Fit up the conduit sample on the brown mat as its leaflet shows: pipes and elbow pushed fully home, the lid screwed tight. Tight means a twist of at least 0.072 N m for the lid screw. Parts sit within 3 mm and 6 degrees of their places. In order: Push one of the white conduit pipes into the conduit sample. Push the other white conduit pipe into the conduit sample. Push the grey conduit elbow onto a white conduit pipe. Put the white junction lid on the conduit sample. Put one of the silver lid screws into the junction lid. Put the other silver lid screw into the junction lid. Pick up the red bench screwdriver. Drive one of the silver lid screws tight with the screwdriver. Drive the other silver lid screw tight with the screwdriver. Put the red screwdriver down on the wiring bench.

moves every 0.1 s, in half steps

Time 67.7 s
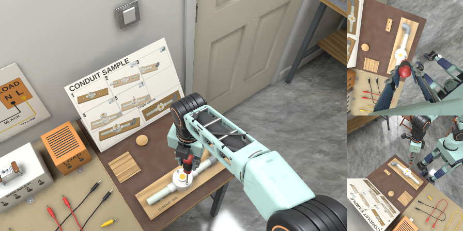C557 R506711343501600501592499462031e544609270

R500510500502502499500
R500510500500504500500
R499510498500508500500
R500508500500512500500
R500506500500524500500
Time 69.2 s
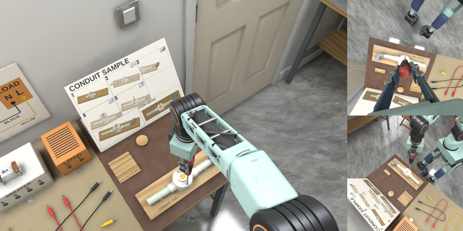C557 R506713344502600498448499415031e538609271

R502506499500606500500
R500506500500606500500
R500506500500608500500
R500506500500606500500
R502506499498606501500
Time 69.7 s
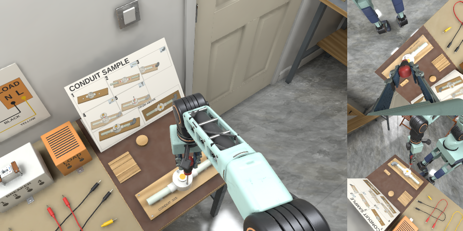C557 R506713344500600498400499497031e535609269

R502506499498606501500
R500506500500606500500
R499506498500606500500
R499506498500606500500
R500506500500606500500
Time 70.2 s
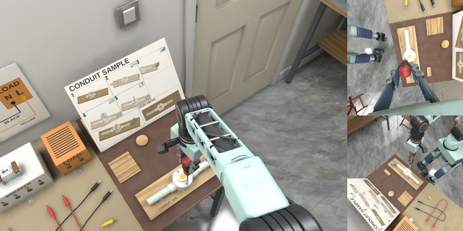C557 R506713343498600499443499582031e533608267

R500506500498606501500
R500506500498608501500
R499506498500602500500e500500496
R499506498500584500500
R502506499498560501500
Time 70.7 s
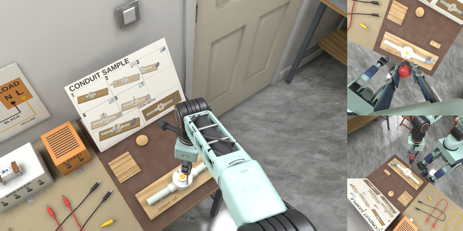C557 R506713343498600501526499597031e532608266

R500506500498532501500
R499506498
hold
hold
R499498498
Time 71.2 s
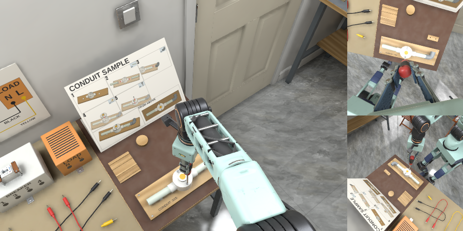C557 R506713343498600502545499589031e532608265

R499488498498498501500
R500484500498484501500
R503488501500462500500
R501494502500432500500
R500496500500406500500
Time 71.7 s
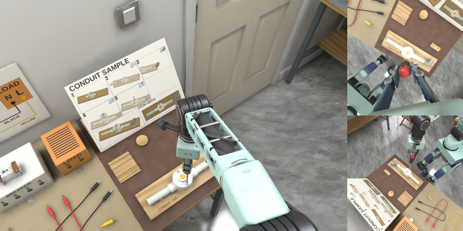C557 R506710343498600500517500599031e532608265

R500500500500398500500
R500500500500394500500
R500500500500392500500
R500500500500394500500
R500500500500394500500
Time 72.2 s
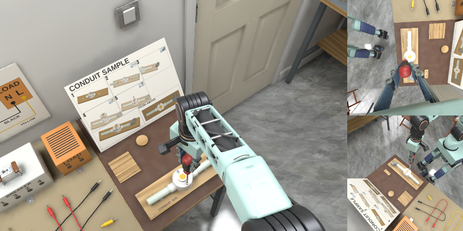C557 R506710343498600498427500568031e534608267

R500500500500394500500
R500500500500394500500
R500500500500394500500
R500500500500394500500
R498500501500394500500
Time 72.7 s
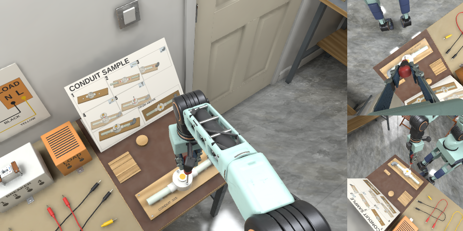C557 R506710343500600497407499465031e536609269

R500500500500394500500
R500500500500396500500
R500500500500394500500
R500500500500394500500
R499500498500394500500e517500501
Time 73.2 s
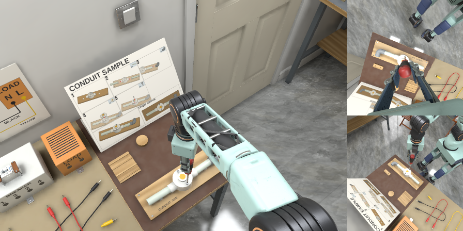C557 R506710343502600498479498402031e537609270

R500500500501394502500
R500500500501394502500
R500498500500392500500
R500498500502394499500
R500500500500398500500
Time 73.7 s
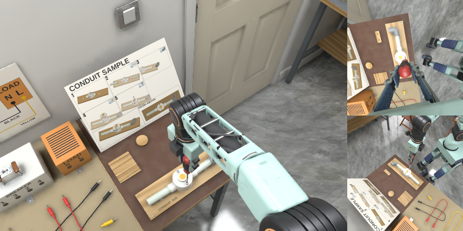C557 R506710343502600501572499431031e541609269

R502500499500418500500
R500500500500442500500
R499500498500466500500
hold
hold
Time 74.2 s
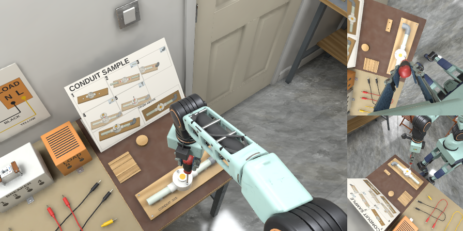C557 R506710343501600501592499462031e543609269

hold
R500504500
R500508500502500499500
R500510500502502499500
R500510500500504500500
R500510500500508500500
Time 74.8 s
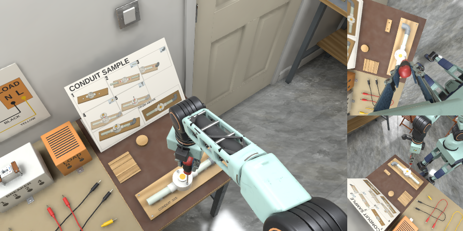C557 R506712343502600502592499460031e543609270

R500508500500512500500
R500506500500524500500
R501506502500540500500
R501506502500568500500
R500506500500592500500
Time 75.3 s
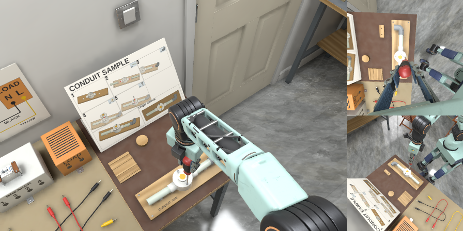C557 R506713343502600501574499432031e541609270

R500506500500604500500
R500506500500606500500
R500506500500606500500
R502506499501608502500
R502506499501606502500
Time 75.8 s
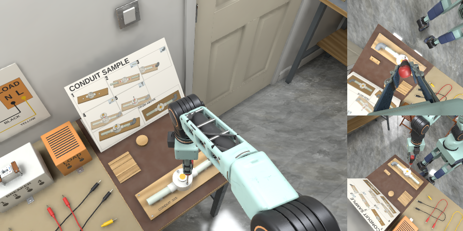C557 R506713343502600499484499401031e538609270

R500506500498606501500
R500506500498608501500
R500506500498606501500
R500506500500604500500
R500506500498606501500
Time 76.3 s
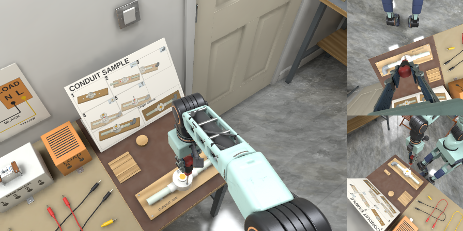C557 R506713344500600497409499458031e535609270

R500506500498608501500
R499506498500608500500
R499506498500606500500
R499506498498604501500
R500506500498606501500
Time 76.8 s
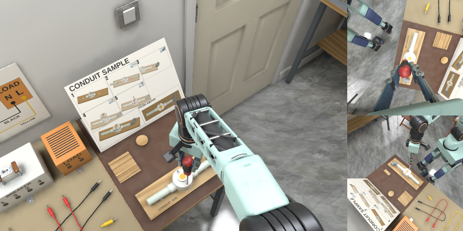C557 R506713343498600498415499553031e533609268

R500506500500608500500
R501506497500606500500
R502506499500606500500
R500506500498608501500
R500506500498604501500
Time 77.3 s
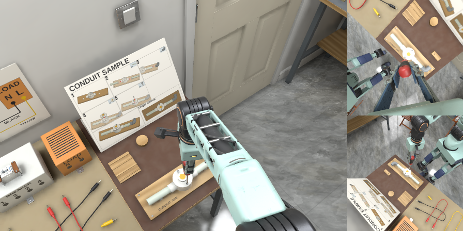C557 R506713343497600500489500599031e531608266

R499506498500584500500
R499506498500560500500
R499506498500532500500
R500506500498512501500
hold
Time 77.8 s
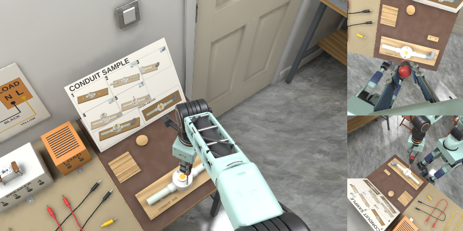C557 R506713343498600502545499589031e530608265

hold
R499498498
R499488498500498500500
R499484498500482500500
R500486500500462500500
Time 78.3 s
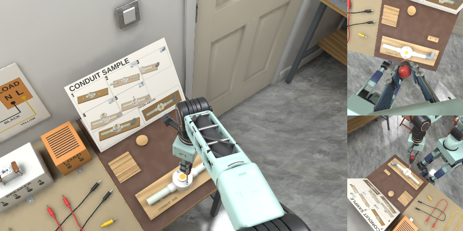C557 R506711343498600502540499592031e531608264

R501494502500432500500
R500498500500406500500
R500500500500398500500
R500500500500394500500
R501500502500394500500
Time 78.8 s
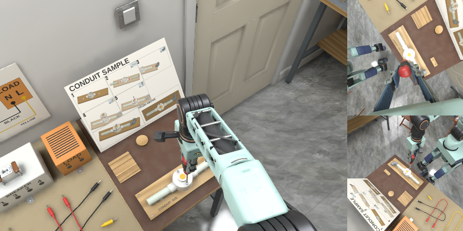C557 R506710343497600499459499591031e532608265

R500500500500396500500e512502511
R500500500499394498500
R501500502502392499500
R500500500500392500500
R499500498500394500500
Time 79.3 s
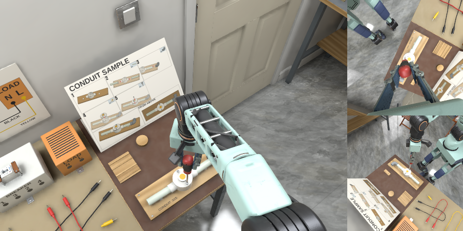C557 R506711343499600497401499514031e534609268

R500500500500396500500
R500500500500396500500
R500500500500394500500
R500500500502392499500
R500500500500392500500
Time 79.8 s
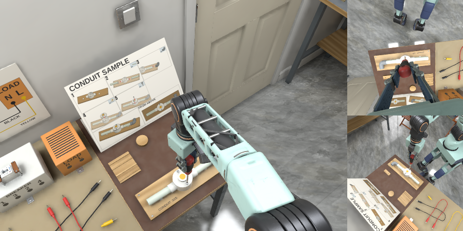C557 R506711343501600497435499424031e536609269

R500500500500394500500
R500500500500394500500
R500498500500394500500
R500498500502394499500
R500500500500394500500
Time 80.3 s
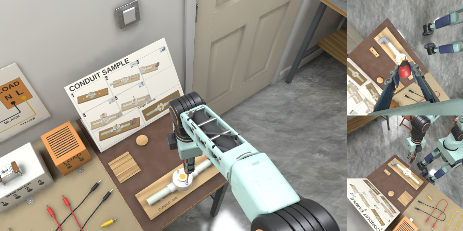C557 R506710344503600500530499405031e538609269

R499500498500396500500e517500501
R500500500500398500500
R500500500500416500500
R500500500500440500500
R500500500500468500500
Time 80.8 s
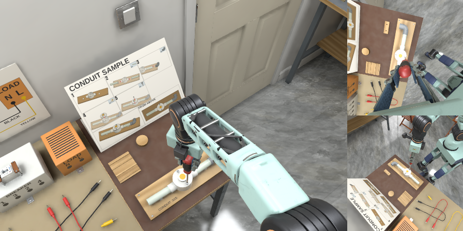C557 R506711343502600502590499457031e542609269

hold
R500500500500498500500
hold
hold
R500504500
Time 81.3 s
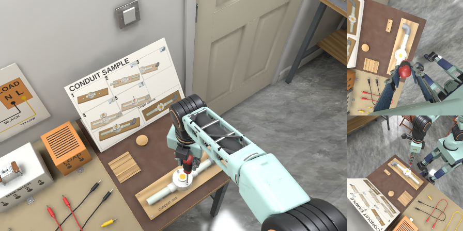C557 R506711343501600502593499462031e542609269

R500508500502500499500
R500510500502502499500
R500510500500504500500
R500510500500508500500
R500508500500512500500
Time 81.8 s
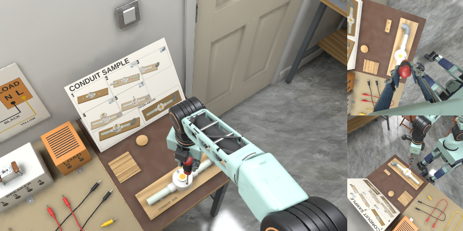C557 R506713344502600502591499459031e542609270

R500506500500524500500
R500506500500540500500
R500506500500568500500
R500506500501592502500
R500506500500604500500
